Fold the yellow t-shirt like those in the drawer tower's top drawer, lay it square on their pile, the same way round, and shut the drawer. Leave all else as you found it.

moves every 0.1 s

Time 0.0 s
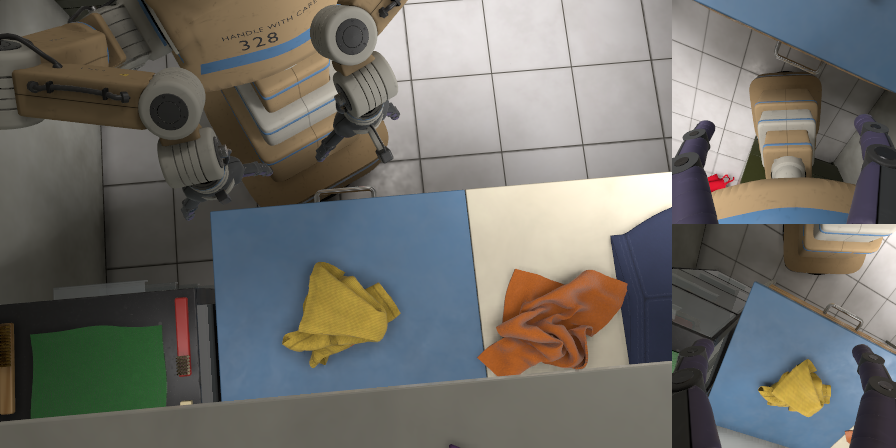C583 R453722294500600500587500549126t500426646i500574647e400650314 L508730321500600500413500451126t500575646i500426647e532658372

R500499502 L500499502
B500500495
B500500484
B500500469
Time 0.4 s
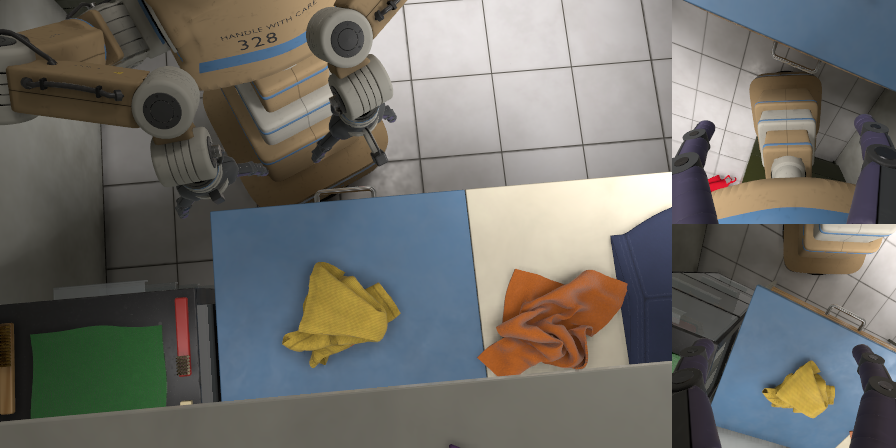C583 R450722295500600500589500546126t500426646i500574647e399650316 L505730319500600500411500454126t500575646i500426647e531658371

B500500454
B500500442
B500500434
B500500430
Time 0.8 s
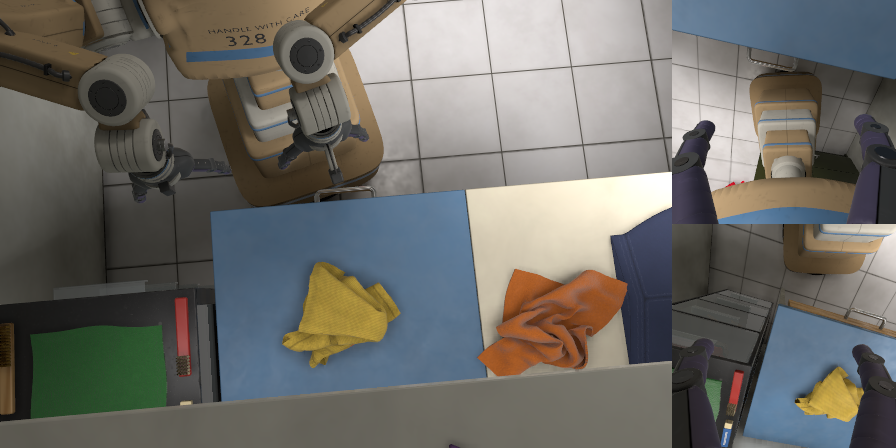C583 R432722299500600500596500529126t500426646i500574647e386650328 L491730313500600500405500470126t500575646i500426647e526658360

B500500431
B500500434
B500500444
B500500455
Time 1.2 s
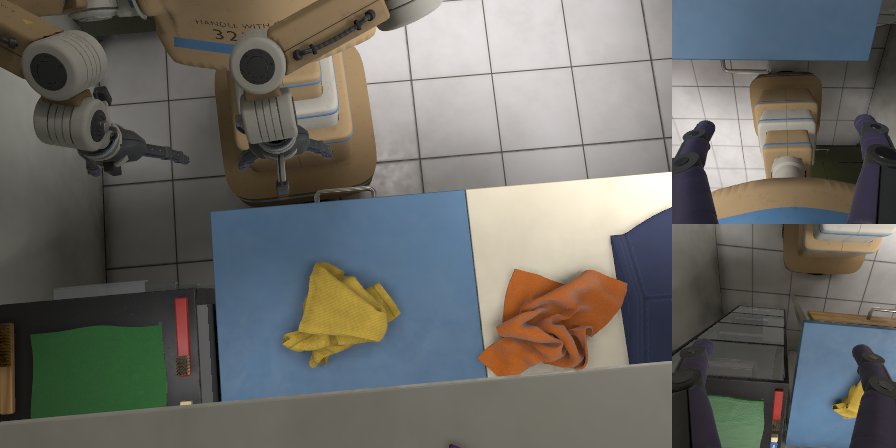C583 R415722307500600500599500511126t500426646i500574647e375650344 L475730310500600500401500488126t500575646i500426647e518658349

L502499501 B500500471
B500500486
hold
hold
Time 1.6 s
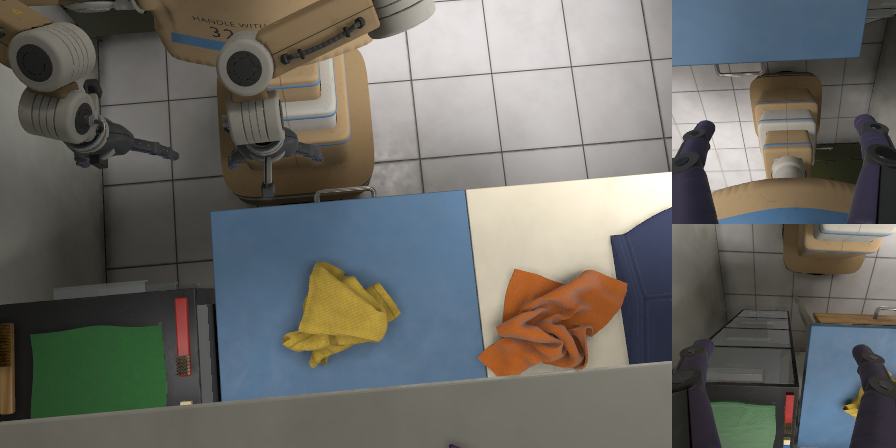C583 R411722309500600500600500507126t500426646i500574647e372650349 L472730310500600500400500492126t500575646i500426647e516658346

R498502500498502498500t500504500i500496500 B500500500
R496506497496504495500t500512500i500488500
R493510495494507493500
R492512494492508491500t500510499i500490499
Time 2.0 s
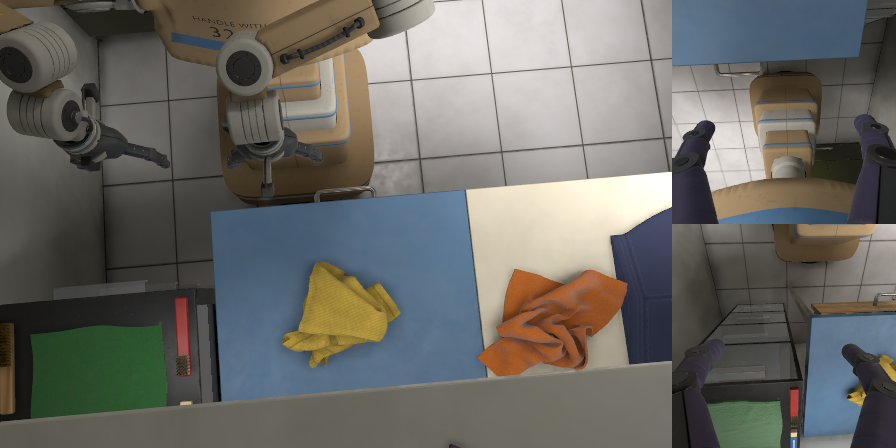C583 R409726306508599493600492500109t500437646i500562647e364653349 L472730310500600500400500492126t500575646i500426647e516658346

R492514493491509490500t500507500i500490500
R492514494491509490500t500506500i500489500
R492514494492509490500t500505500i500488500e466529501
R491513493492509490500t500506500i500489500e468531502
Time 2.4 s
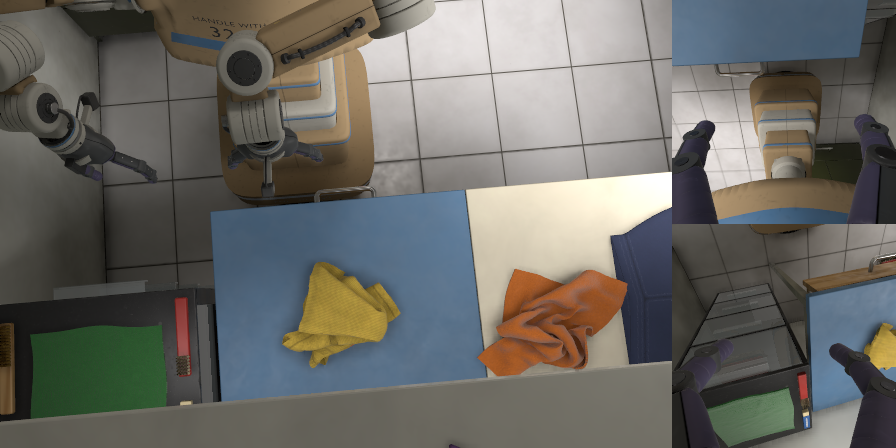C583 R405732303521596479597477489088t500445646i500549647e349664351 L472730310500600500400500492126t500575646i500426647e516658346

R491513493491509490500t500507500i500489500e472529506
R492514493491509490500t500508500i500488500e473532507
R492514494492509491500t500508500i500495500e476534505
R492514493492509491500t500508500i500495500
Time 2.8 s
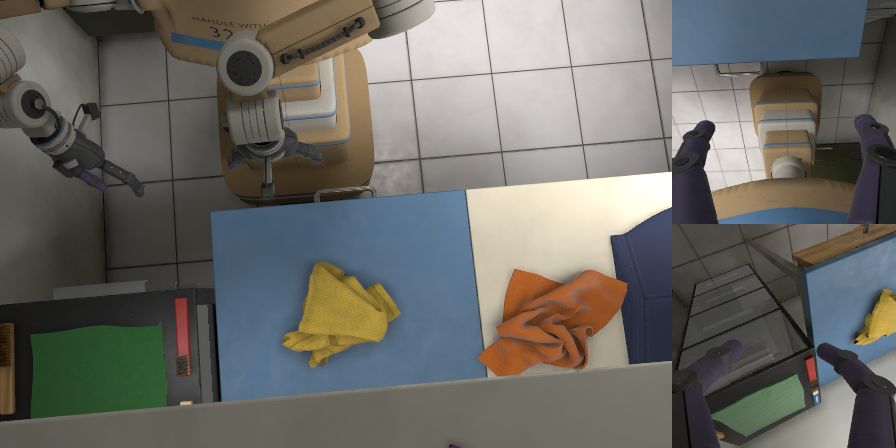C583 R402739299530588464590461480068t500454646i500539647e337678354 L472730310500600500400500492126t500575646i500426647e516658346

R492513493491509490500t500508500i500497500
R492513494491510490500t500508500
R492514494491509491500t500502500i500492499
R493514494492509491500t500512498i500478495
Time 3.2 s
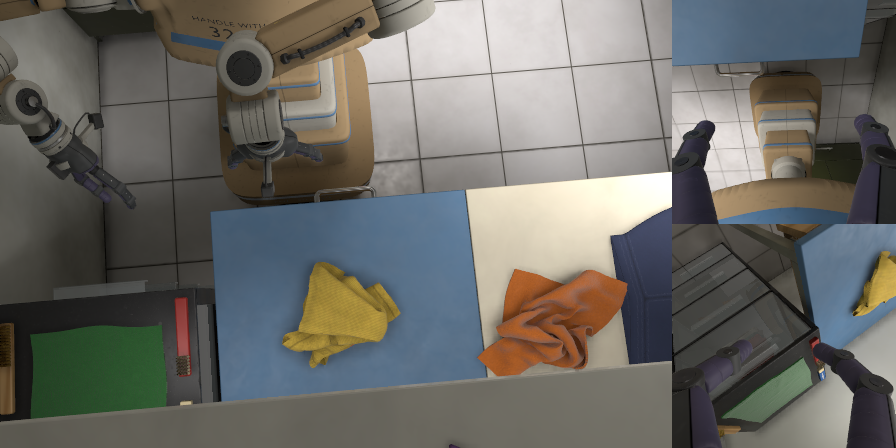C583 R398745295536578449580446474055t500462646i500533646e329692359 L472730310500600500400500492126t500575646i500426647e516658346

R492515493492509490500t500502500i500501500
R492514493491509490500
R492514493491509490500
R493514494491509490500t500498500
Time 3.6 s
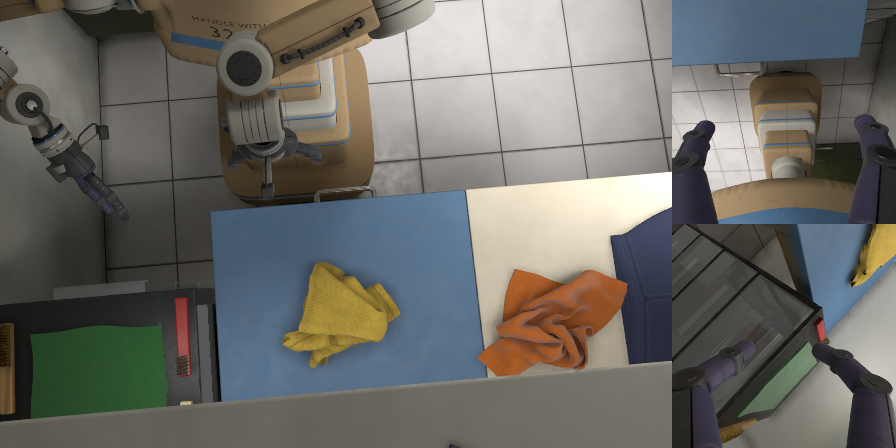C583 R394752291539565435567431472054t500464646i500535647e324706368 L472730310500600500400500492126t500575646i500426647e516658346

R493514494491509490500
R493514493491509490500
R493514493492509490500e499515522
R493514493492509490500e499508518
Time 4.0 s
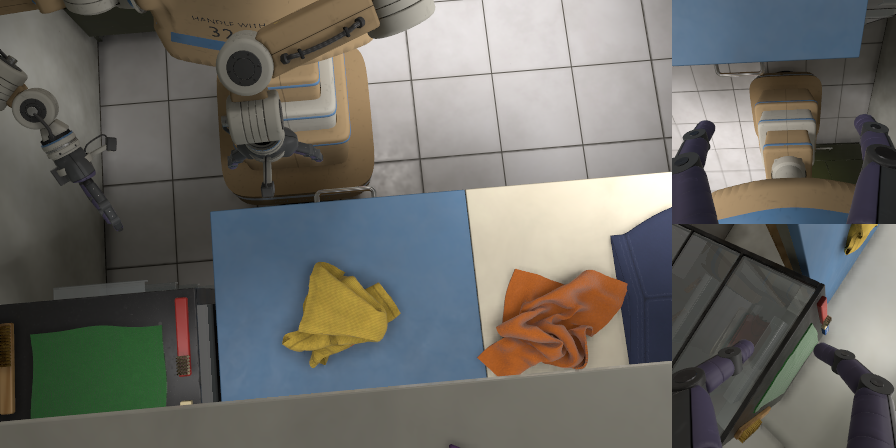C583 R391759287538551423552419472056t500464646i500536647e323716378 L472730310500600500400500492126t500575646i500426647e516658346

R492514493491508490500e500504511
R492514492490509490500e500500499
R492514493491509491500e501496481
R491514492491509491500
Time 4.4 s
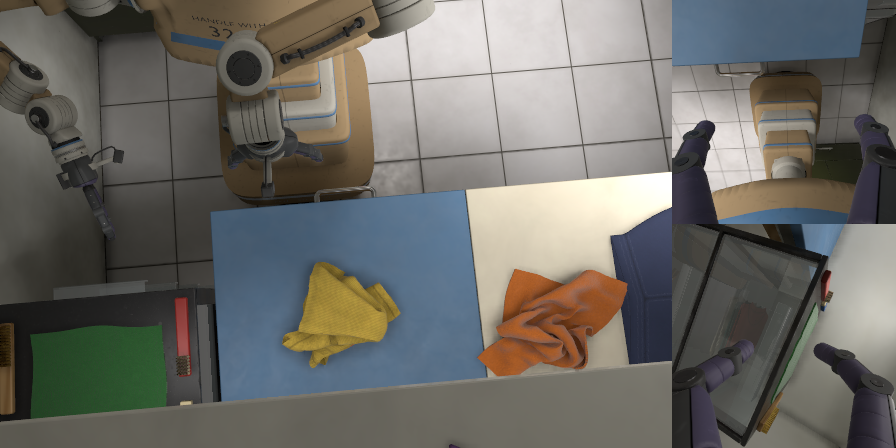C583 R387765283533536413536410477056t500463646i500536647e323716378 L472730310500600500400500492126t500575646i500426647e516658346

R492514492490509490500
R492514492490509490500
R494513492490509491500e517525455
R495513492490510490500e519533462
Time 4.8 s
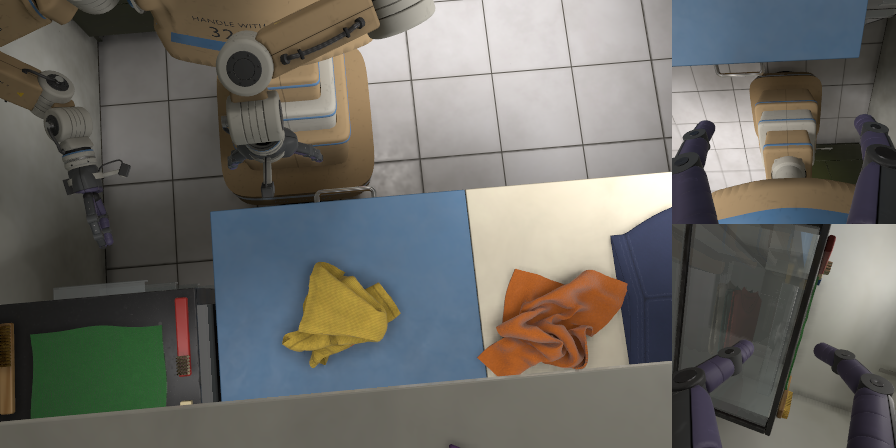C583 R382772279524520405520403485056t500464646i500536647e327720359 L472730309500600500400500492126t500575646i500426647e516658346

R495514493491510490500e521538471
R496513493491509490500e520539482
R497513493491508491500e517540495
R498511494492507492500e513537505
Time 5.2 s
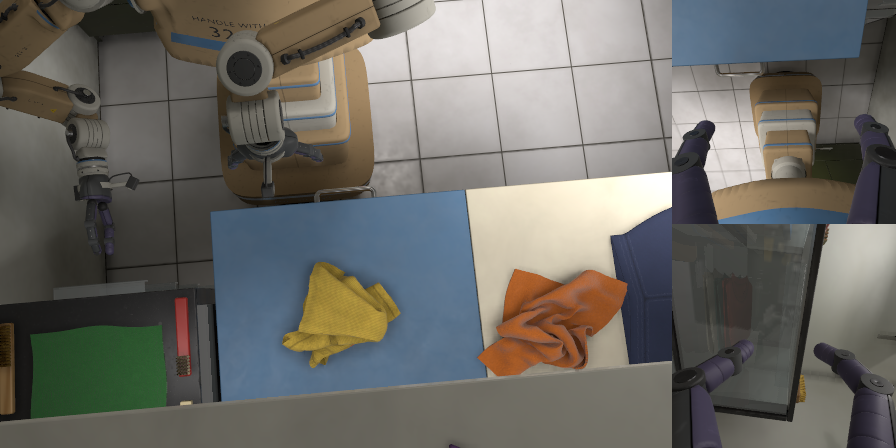C583 R379778276514505401506400496056t500464646i500536647e334735352 L472730310500600500400500492126t500575646i500426647e516658346

R498507496494506494500e509528508
R499504497496504496500e507518506
R500501499498502498500e504509502
hold
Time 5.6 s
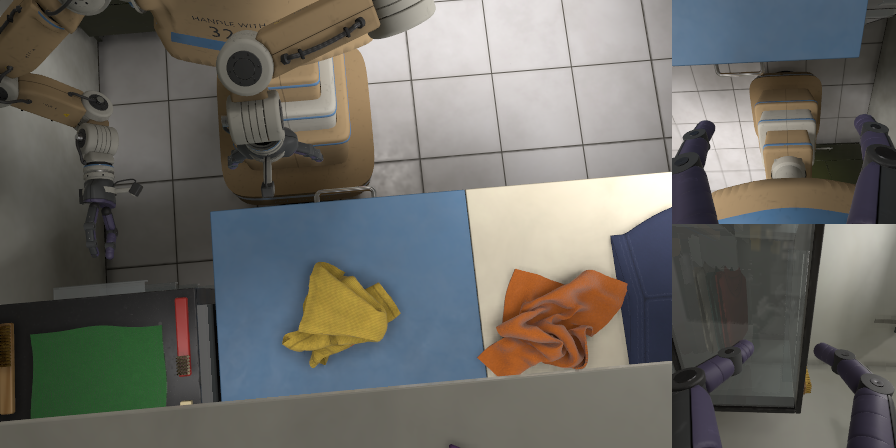C583 R378780275509500400500400500056t500463646i500536647e337744355 L472730310500600500400500492126t500575646i500426647e516658346

hold
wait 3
R502497501
R503496502
hold
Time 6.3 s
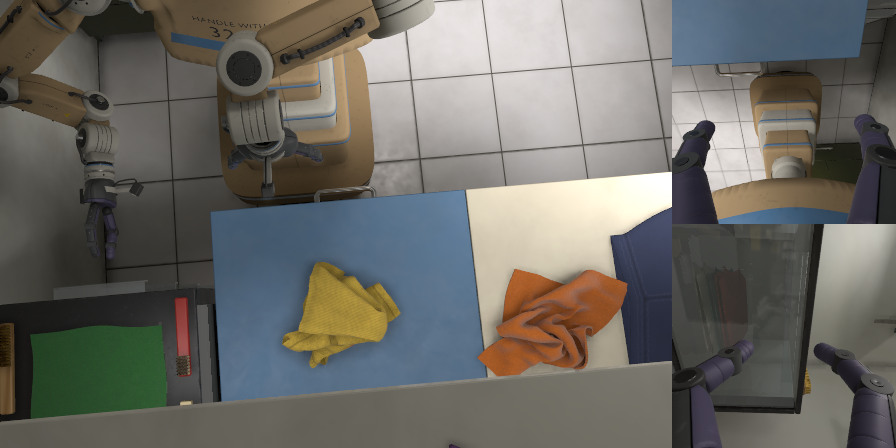C583 R379780275509500400500400500056t500464646i500536647e337744355 L472730310500600500400500492126t500575646i500426647e516658346

hold
R501496496t500502500i500498500
R502493490t500505500i500495500e500499499
R504492484e500499499
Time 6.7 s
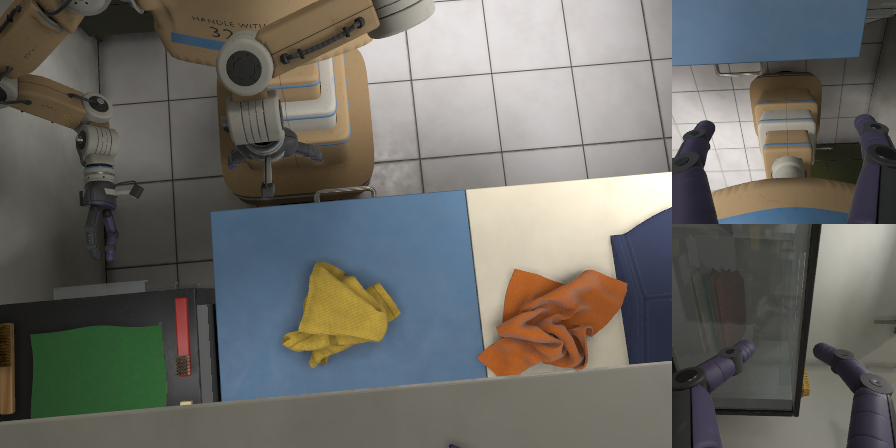C583 R379778272509500400500400500053t500465646i500535647e337744354 L472730310500600500400500492126t500575646i500426647e516658346

R504492481t500505500i500495500e501499498
R504494479t500504499i500494499e502500497
R503496479t500514496i500479494
R503497481t500506499i500491498
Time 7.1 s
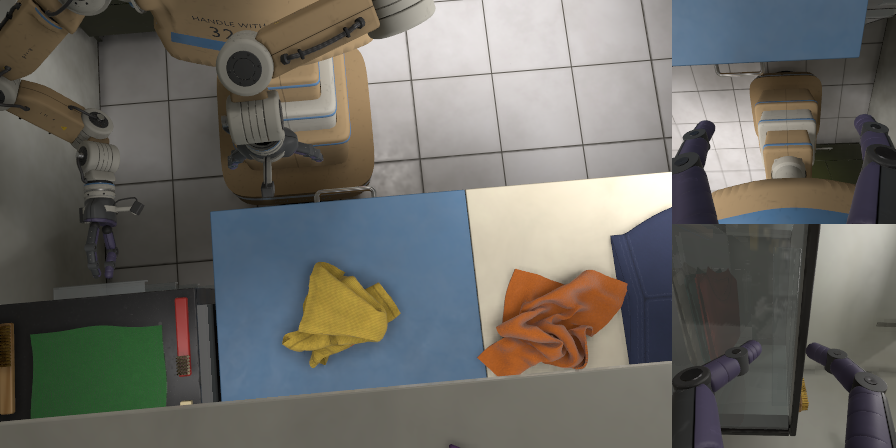C583 R380777263509499400500400501035t500473645i500525645e338744353 L472730310500600500400500492126t500575646i500426647e516658346

R502497484t500497501i500504501
R502498488
R502498492
R502498496
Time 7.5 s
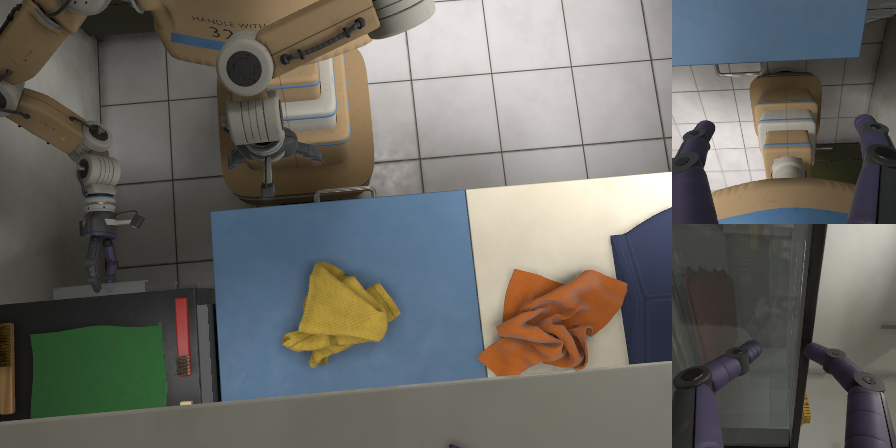C583 R381777257509500400500400500040t500471646i500528646e340744350 L472730310500600500400500492126t500575646i500426647e516658346

hold
hold
Rt500505500i500495500
Rt500511500i500489500
Rt500511500i500489500
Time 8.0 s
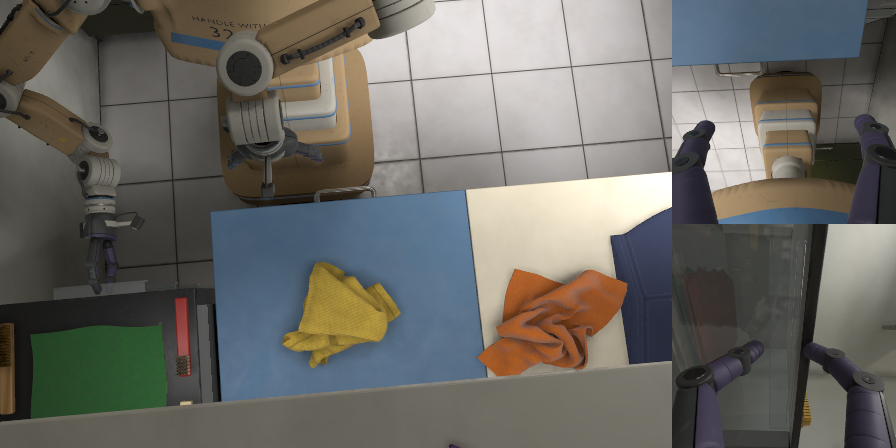C583 R381777257509500400500400500033t500475646i500525646e340744350 L472730310500600500400500492126t500575646i500426647e516658346

Rt500511500i500489500
Rt500503499i500495499
Rt500510496i500484494
Rt500519491i500471485
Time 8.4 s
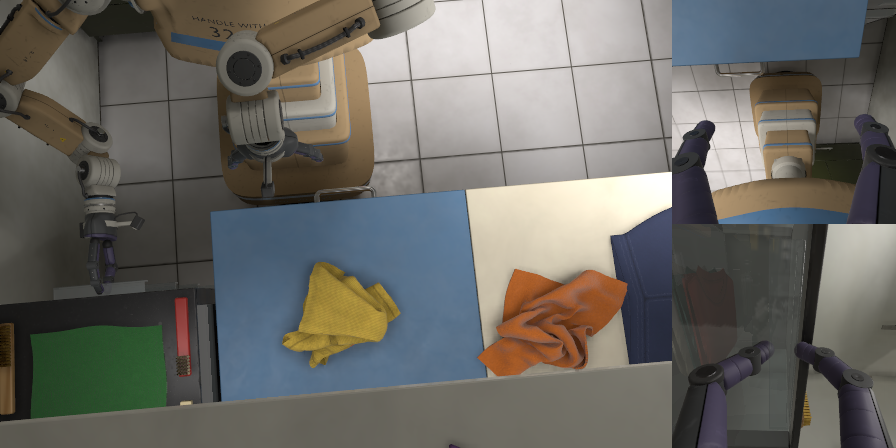C583 R381777257509500400500400500017t500483645i500517646e340744350 L472730310500600500400500492126t500575646i500426647e516658346

Rt500524488i500465480
hold
Rt500523488i500466481
hold
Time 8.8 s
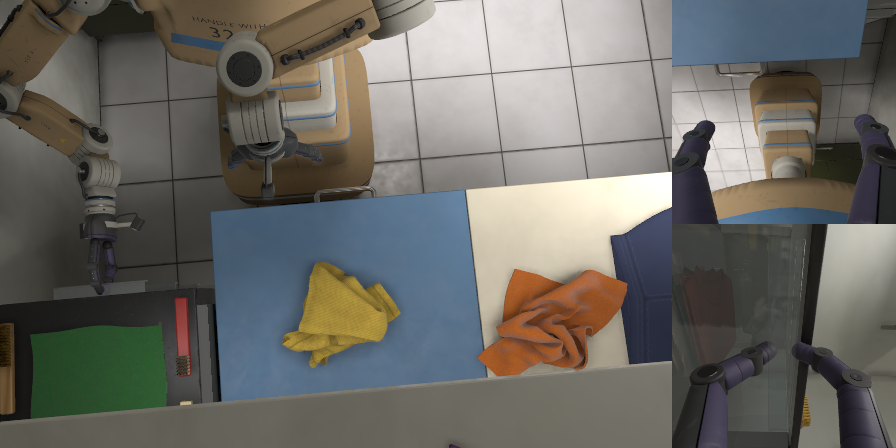C583 R381776256509499400500400501013t500485645i500515645e340744350 L472730309500600500400500492126t500575646i500426647e516658346

hold
R500499506t500523488
R500499511
R499499517
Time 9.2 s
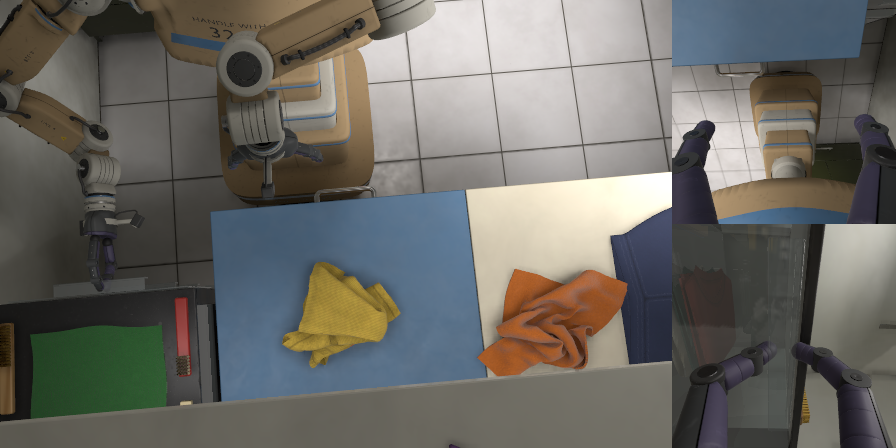C583 R381776258509499400500400501013t500485645i500515645e340744351 L472730309500600500400500492126t500575646i500426647e516658346

R499499523
R499499526
R499499526
R499499526
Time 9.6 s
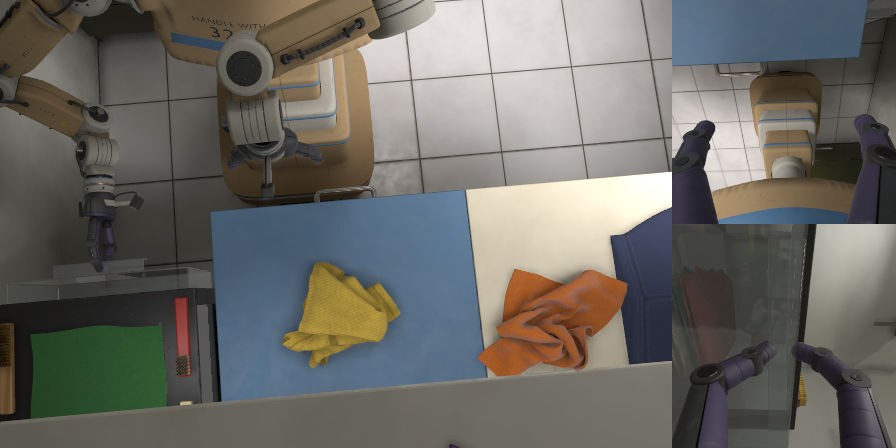C583 R380776268509499400500400501013t500485645i500515645e337744355 L472730310500600500400500492126t500575646i500426647e516658346

R499499526
R499499526
R499499526
R499499526
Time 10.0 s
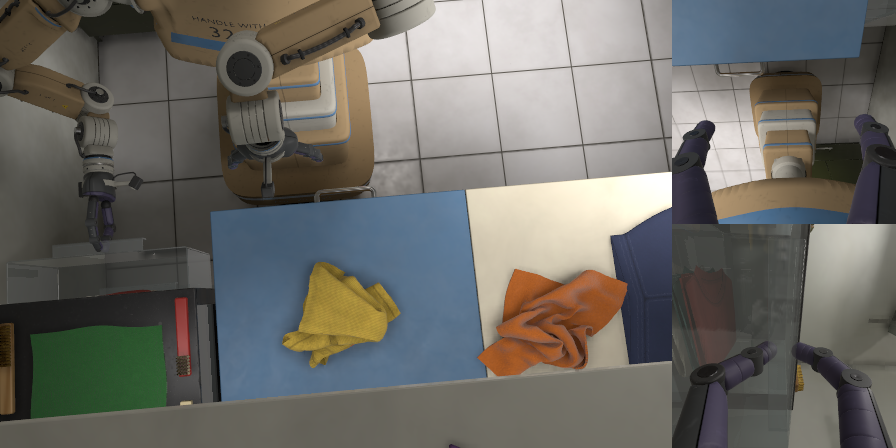C583 R379776279509499400500400501013t500485645i500515645e335744360 L472730310500600500400500492126t500575646i500426647e516658346

R499499526
R499499525
R499499526
R499499526
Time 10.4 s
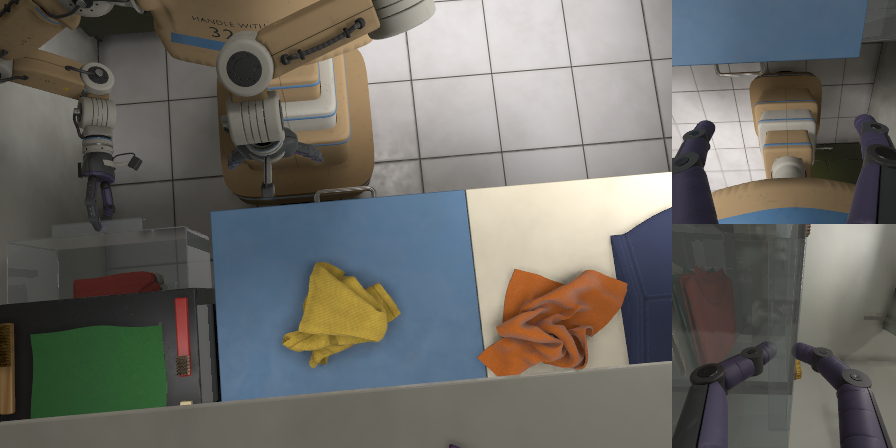C583 R378776288509499400500400501013t500485645i500515645e334745366 L472730310500600500400500492126t500575646i500426647e516658346

R499499525
R499499525
R499499526
R499499525
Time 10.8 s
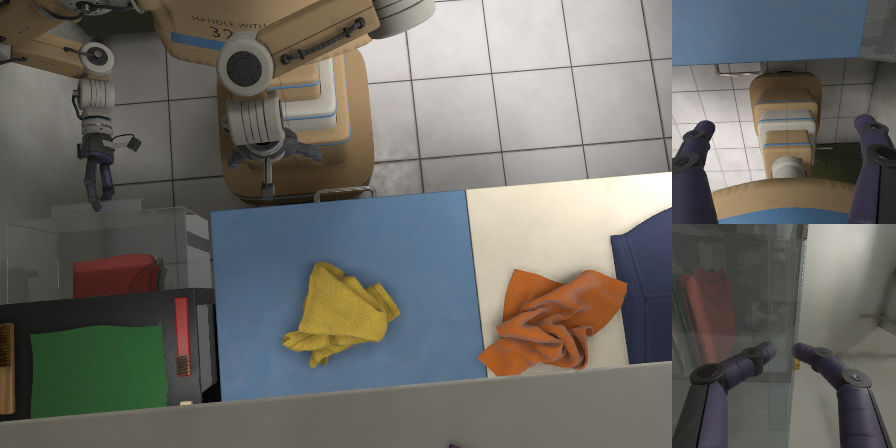C583 R377776299509499400500400501013t500485645i500515645e332745376 L472730310500600500400500492126t500575646i500426647e516658346

R499499522
R500499518
R500499514
R500499509
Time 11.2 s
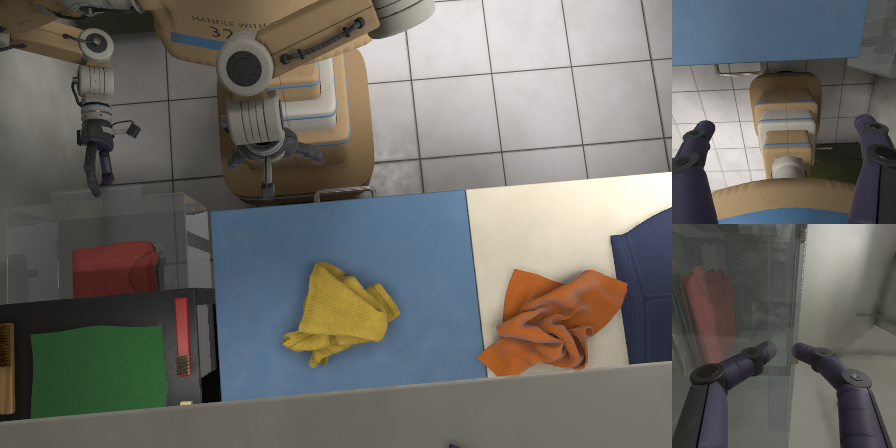C583 R377776305509499400500400501013t500485645i500515645e331745383 L472730310500600500400500492126t500575646i500426647e516658346

R501499505
hold
R501499502
hold
R501499503
R501499505
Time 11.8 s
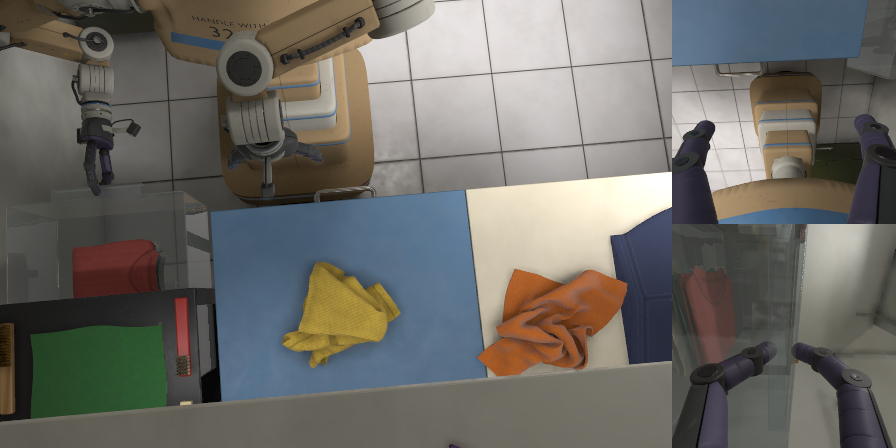C583 R377776306509499400500400501013t500485645i500515645e331745383 L472730310500600500400500492126t500575646i500426647e516658346

R500499507
R500499508
R500499508
R501499508
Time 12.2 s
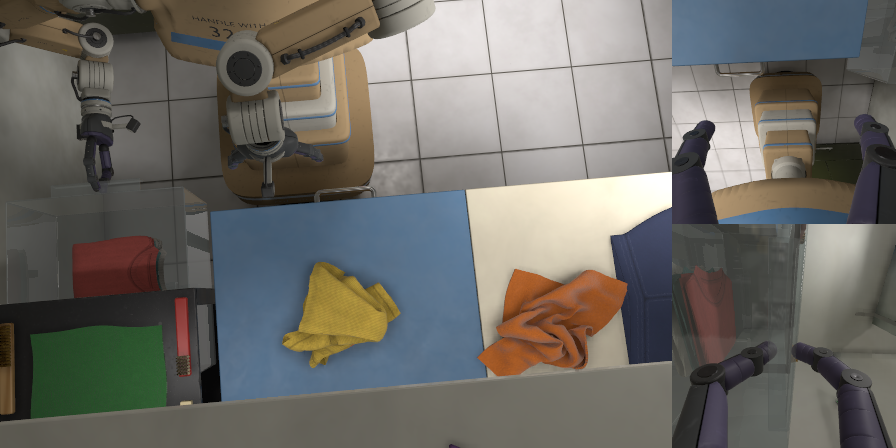C583 R377776308509499400500400501013t500485645i500515645e331745385 L472730310500600500400500492126t500575646i500426647e516658346

R501499508
R500499508
R500499508
R501499508
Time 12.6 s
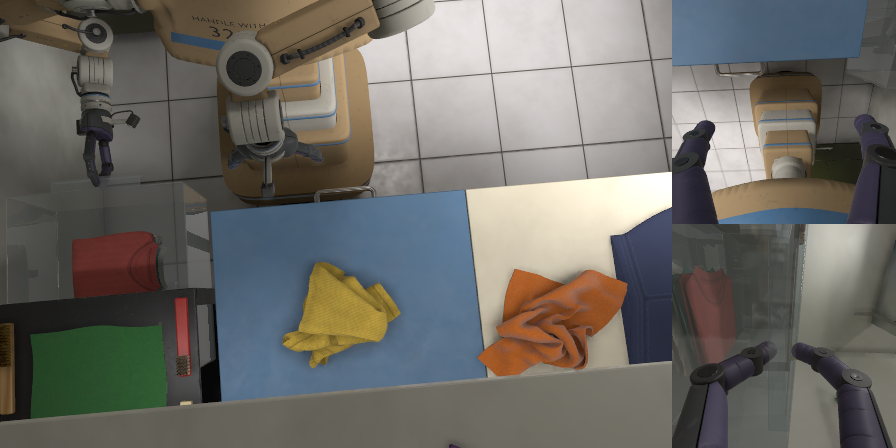C583 R376776311509499400500400501013t500485645i500515645e331744388 L472730310500600500400500492126t500575646i500426647e516658346

R501499508
R500499507
R501499507
R501499508
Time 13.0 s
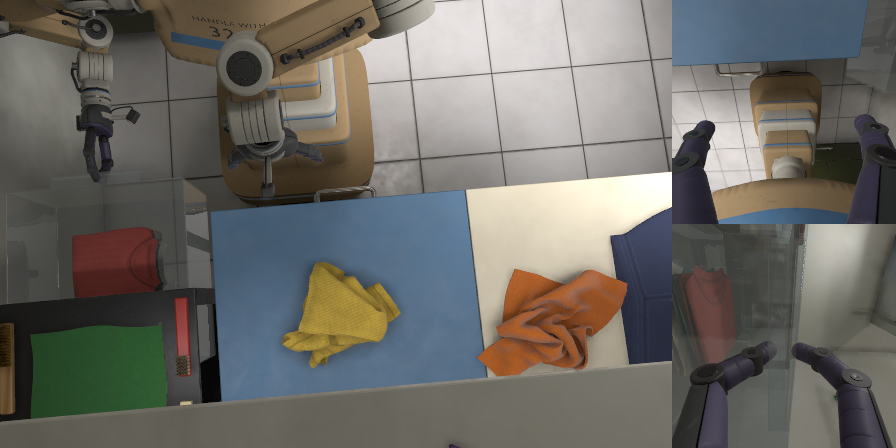C583 R376776313509499400500400501013t500485645i500515645e331744390 L472730310500600500400500492126t500575646i500426647e516658346

R500499508
R500499508
R501500508
R501500508
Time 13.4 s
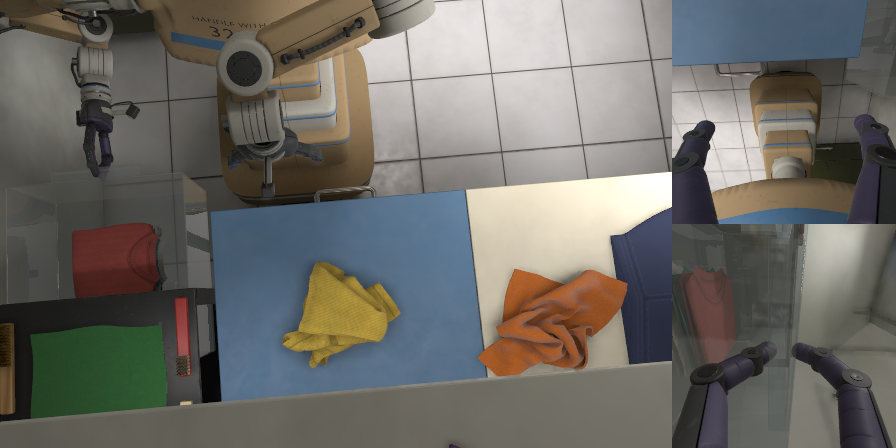C583 R376776316509499400500400501013t500485645i500515645e331744392 L472730310500600500400500492126t500575646i500426647e516658346

R500499508
R501499508
R501500508
R501500508
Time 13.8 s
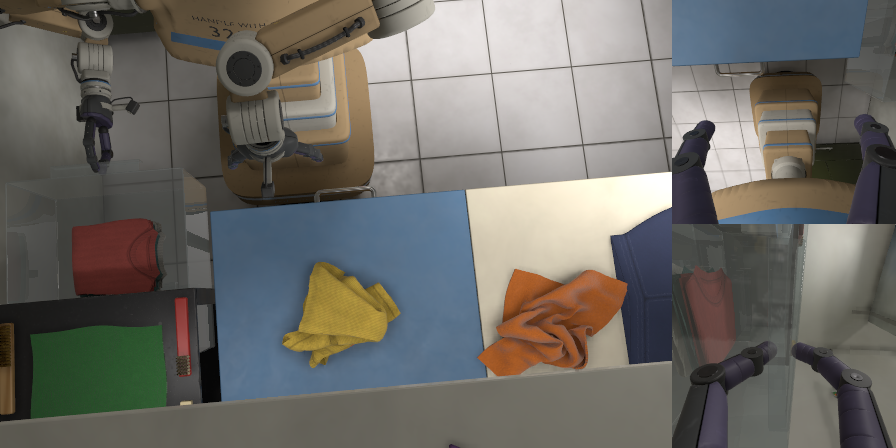C583 R376776318509499400500400501013t500486645i500515645e331743394 L472730310500600500400500492126t500575646i500426647e516658346

R501499508
R501500508
R501500508
R501500508
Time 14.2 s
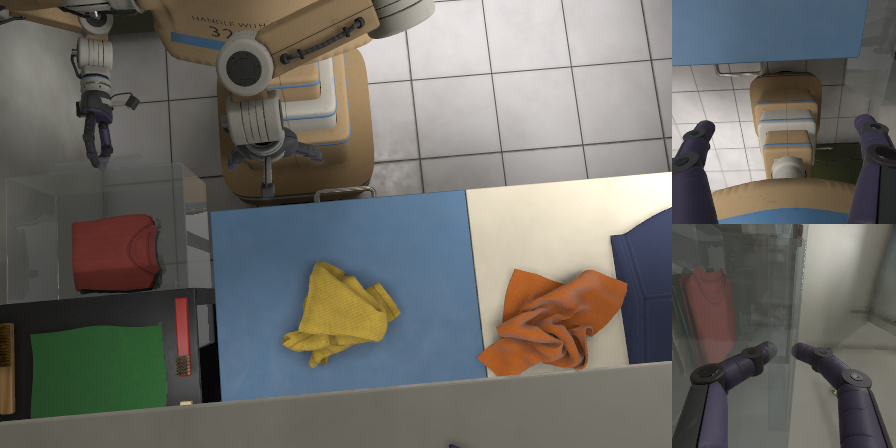C583 R376776321509499400500400501013t500486645i500515645e332743396 L472730310500600500400500492126t500575646i500426647e516658346

R501500508
R501500508
R501500508
R501500508
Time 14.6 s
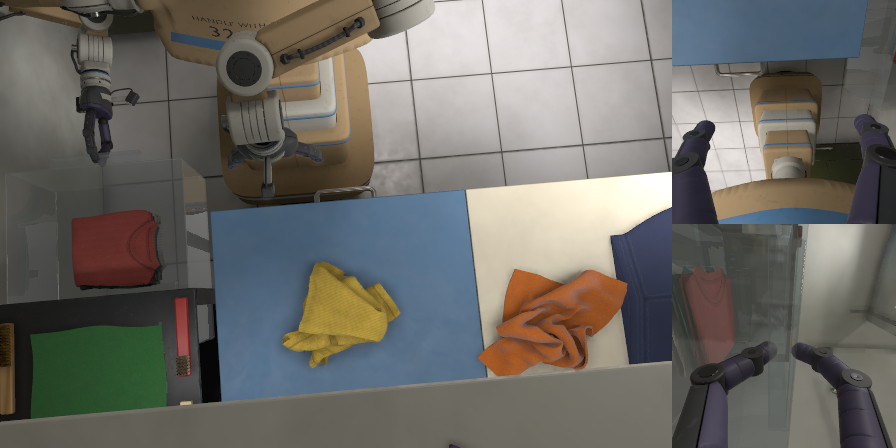C583 R375776323509499400500400501013t500486645i500515645e332742398 L472730310500600500400500492126t500575646i500426647e516658346

R501500508
R501500508
R501500508
hold
